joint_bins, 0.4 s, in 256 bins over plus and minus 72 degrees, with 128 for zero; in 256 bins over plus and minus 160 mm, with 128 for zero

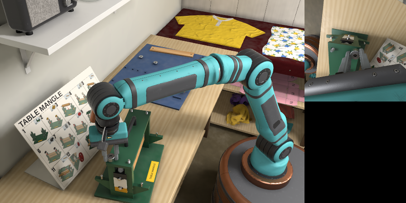R joints -48 25 64 0 90 108, 632 624 204, 0 0 -100, 87 49 0, 23. Base. Camera 299 1205 934, 25 -75 -61, -94 -33 1

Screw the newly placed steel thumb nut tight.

128 128 128 128 128 203 31 128 128 128
